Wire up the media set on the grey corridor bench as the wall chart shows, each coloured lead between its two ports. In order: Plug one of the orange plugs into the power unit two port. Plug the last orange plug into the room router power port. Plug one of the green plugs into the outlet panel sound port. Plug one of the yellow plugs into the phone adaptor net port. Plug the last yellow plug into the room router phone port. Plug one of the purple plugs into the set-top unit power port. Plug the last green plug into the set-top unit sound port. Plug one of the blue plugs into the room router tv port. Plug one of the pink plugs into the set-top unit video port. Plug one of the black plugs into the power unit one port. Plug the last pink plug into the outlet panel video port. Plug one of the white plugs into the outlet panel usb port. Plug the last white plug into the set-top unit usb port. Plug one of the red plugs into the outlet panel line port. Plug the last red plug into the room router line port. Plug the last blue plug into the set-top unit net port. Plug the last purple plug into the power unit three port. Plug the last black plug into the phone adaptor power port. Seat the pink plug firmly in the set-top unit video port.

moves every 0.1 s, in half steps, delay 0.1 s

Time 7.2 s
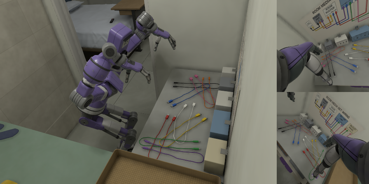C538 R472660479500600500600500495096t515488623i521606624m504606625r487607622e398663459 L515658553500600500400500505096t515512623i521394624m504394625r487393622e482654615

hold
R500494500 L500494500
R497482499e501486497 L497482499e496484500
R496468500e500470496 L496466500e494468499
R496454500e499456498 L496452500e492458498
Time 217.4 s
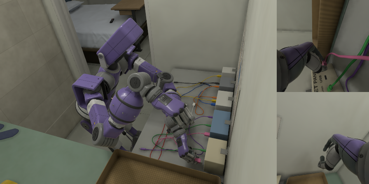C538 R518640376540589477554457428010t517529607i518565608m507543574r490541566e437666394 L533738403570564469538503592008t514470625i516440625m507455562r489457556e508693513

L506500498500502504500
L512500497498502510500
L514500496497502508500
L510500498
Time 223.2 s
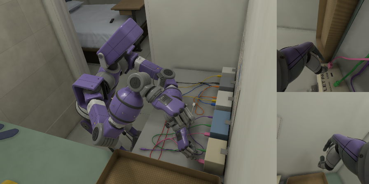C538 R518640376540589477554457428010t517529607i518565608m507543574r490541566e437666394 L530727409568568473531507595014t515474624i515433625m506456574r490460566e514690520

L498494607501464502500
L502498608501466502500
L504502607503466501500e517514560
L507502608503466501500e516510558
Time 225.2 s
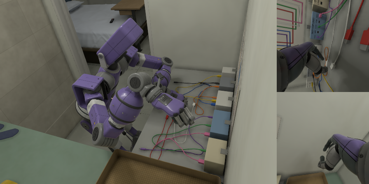C538 R518640376540589477554457428010t517529607i518565608m507543574r490541566e437666394 L536740511550573546428506569016t515475624i515432625m506456574r490460566e514705578

hold
hold
L508522503500498500500
L515542504
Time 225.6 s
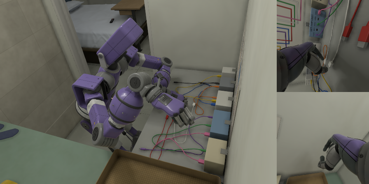C538 R518640376540589477554457428010t517529607i518565608m507543574r490541566e437665394 L536741512549573547427506568016t515475624i515432625m506456574r490460566e513706579

L512546503
L504532500500500500500
L500516500
hold
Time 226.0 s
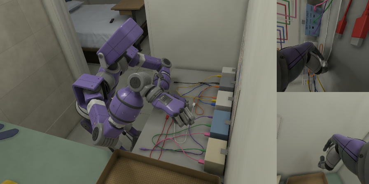C538 R518640376540589477554457428010t517529607i518565608m507543574r490541566e437665394 L538749513549573548426506567016t514475624i515432625m506456574r490460566e512708580

Lt502500500
Lt502497500i500503500
Lt502495500i500505500
L500502500
Lt502495500i500505500
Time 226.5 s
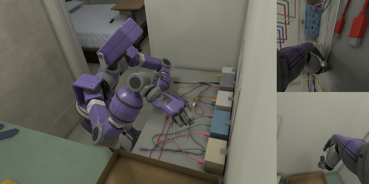C538 R518640376540589477554457428010t517529607i518565608m507543574r490541566e437665394 L538749513549573548426506567011t513472624i515435625m506456574r490460566e512708580

Lt501495500i500505500
Lt502495500i501505500
Lt502495500i501505500
Lt502499500i500502500
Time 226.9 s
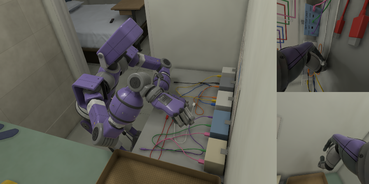C538 R518640376540589477554457428010t517529607i518565608m507543574r490541566e437665394 L538749513549573548426506567005t513468625i516440626m506456574r490460566e512708580

Lt502494498i500505498m500500499r500500499
Lt503489496i501510496m500500497r500500497
Lt503486495i502513495
L500492500t502491498i501508498m500500497r500500497
L500482500t502495499i501504499m500500497r500500497
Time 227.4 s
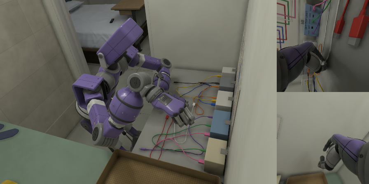C538 R518640376540589477554457428010t517529607i518565608m507543574r490541566e437665394 L538749513549573548426506567004t513467624i516441625m506456572r490460564e512708580

L502466499i501505499m500500497
L500456500m500500497r500500497e514480496
L500448500m500500497r500499498
L500450500
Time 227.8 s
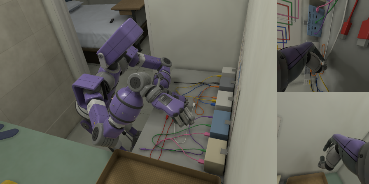C538 R518640376540589477554457428010t517529607i518565608m507543574r490541566e437666394 L538742513549573548426506567004t514468624i516441626m507456568r490460560e514705579

L500468500
hold
hold
hold
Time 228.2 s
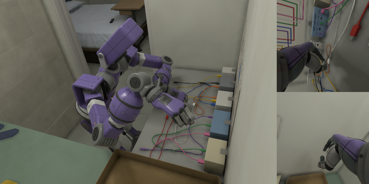C538 R518640376540589477554457428010t517529607i518565608m507543574r490541566e437666394 L538736513549573548426506567004t514468624i516441626m507456567r490459559e515703579

L498494475500508500500t501492498i501508497m500500499r500499499
L495488448500518500500i501509497m500499498r500499498
L493482427503528501500t500490498m500500497
L491482419503530501500m500500497r500499498e516490452
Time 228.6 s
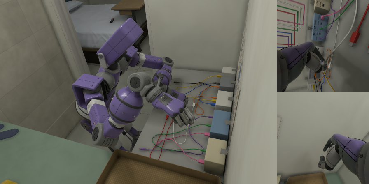C538 R518640376540589477554457428010t517529607i518565608m507543574r490541566e437666394 L537735506552573544432506573004t514468624i516441625m507455565r490458558e516703576

L490484411500532500500e517488449
L489486409498534501500
L489490409498534501500t502488496i502511496m500499499
L491490408500534500500t502486496i502513496
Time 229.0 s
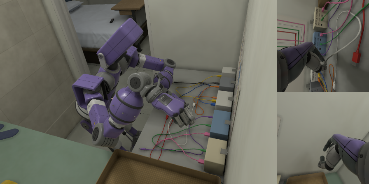C538 R518640376540589477554457428010t517529607i518565608m507543574r490541566e437666394 L536731484562573529453505588004t513467625i516441625m507455563r490457556e519701563

L491494408500534500500t503484495i503515495
L491494408500534500500t503483494i503517494e506486454
L491496408500534500500t503481493i503519492e506484454
L492496410498534501500t503480493i502520492e503486455
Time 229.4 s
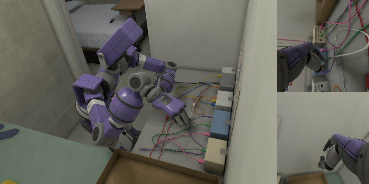C538 R518640376540589477554457428010t517529607i518565608m507543574r490541566e437666394 L534730465567573515475504597003t513466624i517441626m507455562r490457556e520699552

L491500408499534503500e500488454
L494498409500534500500t504480493e497486453
L494500409500534500500e497486453
L493500407498536501500e496484450
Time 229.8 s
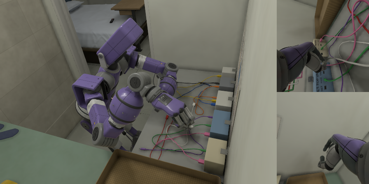C538 R518640376540589477554457428010t517529607i518565608m507543574r490541566e437665394 L533730447569573501496503600003t513467624i516442625m507455562r490457556e520697545

L494502409498534501500
L496502408500534500500
L498506409500534500500
L503510410500534500500
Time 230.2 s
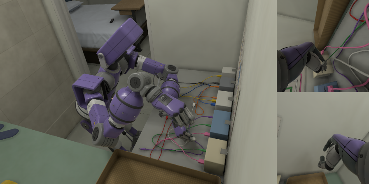C538 R518640376540589477554457428010t517529607i518565608m507543574r490541566e437666394 L532730428567573485520503598003t513467624i516442625m507455562r490457556e519694533

L511522424500530500500
L520530439498524501500
L526532463
L525528483
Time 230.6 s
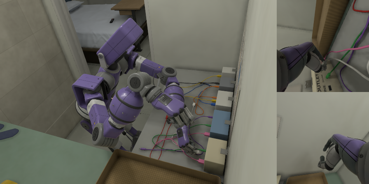C538 R518640376540589477554457428010t517529607i518565608m507543574r490541566e437666394 L534735412562573472538503592003t513467624i516442625m507455562r490457556e515690522

L514520496
L504508500t504486496i503513495r500500499
Lt503491498i501508497
hold
